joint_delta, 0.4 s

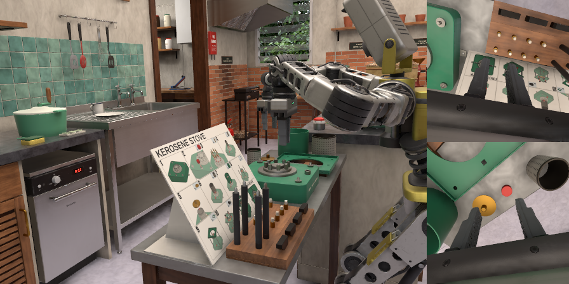R joints 108 36 -109 74 -73 87 -120, 536 -229 940, -1 0 -100, 42 91 0, 50. L joints 106 78 -82 125 107 -107 50, 318 312 995, 0 0 -100, 0 100 0, 24. Torso joints 333. Base. Camera 35 1324 1207, 44 -87 -20, -90 -44 -4

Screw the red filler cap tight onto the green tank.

R402434486373476427569500
